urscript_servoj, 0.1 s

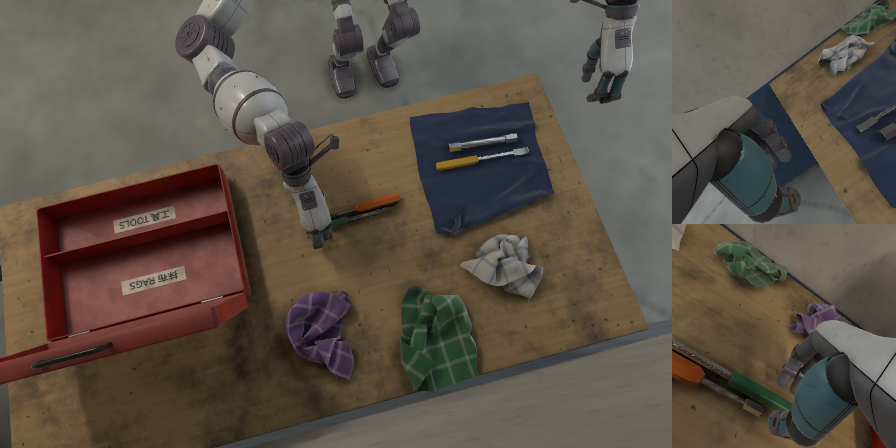R joints 93 50 -42 85 51 -75 24, 905 -422 838, -1 -1 -100, 100 -4 -1, 34, tips 21 31 153, 30 85 155, 6 85 154. L joints 85 47 -25 109 50 -90 25, 804 309 934, 8 -1 -100, -99 14 -8, 36, tips 21 -30 153, 30 -86 155, 6 -86 154. Torso joints 282. Base. Camera 1279 -448 2020, -29 5 -96, 30 95 -4
servoj([1.6264, 0.8766, -0.7274, 1.4816, 0.8941, -1.3112, 0.4106]) # right
rq_move(182) # right
set_thumb([0.021, 0.031, 0.153]) # right
set_index([0.030, 0.085, 0.155]) # right
set_middle([0.006, 0.085, 0.154]) # right
servoj([1.4820, 0.8176, -0.4330, 1.8978, 0.8712, -1.5667, 0.4292]) # left
rq_move(177) # left
set_thumb([0.021, -0.030, 0.153]) # left
set_index([0.030, -0.086, 0.155]) # left
set_middle([0.006, -0.086, 0.154]) # left
set_torso([0.282])
set_base([0.000, 0.000, 0.0000])

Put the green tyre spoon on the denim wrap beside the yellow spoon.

servoj([1.6208, 0.8760, -0.7280, 1.4830, 0.8910, -1.3070, 0.4131]) # right
set_index([0.030, 0.085, 0.154]) # right
set_thumb([0.021, -0.029, 0.153]) # left
set_index([0.030, -0.087, 0.154]) # left
set_middle([0.006, -0.087, 0.154]) # left
